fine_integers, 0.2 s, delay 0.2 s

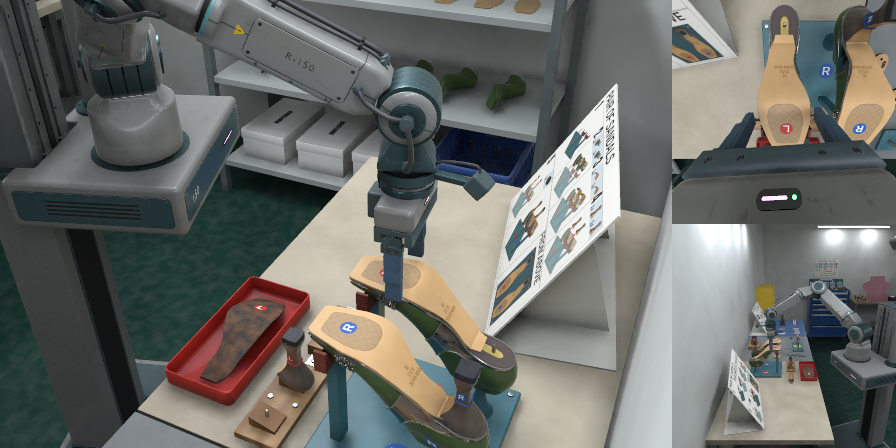R 529 -307 218, 0 -1 -100, -23 -97 0, 85. Camera 567 -1048 793, -14 81 -56, 99 14 -3
52949,-30731,21753,31157,-3615,37,8523

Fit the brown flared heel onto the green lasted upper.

52393,-30766,23583,31126,-3617,229,8523
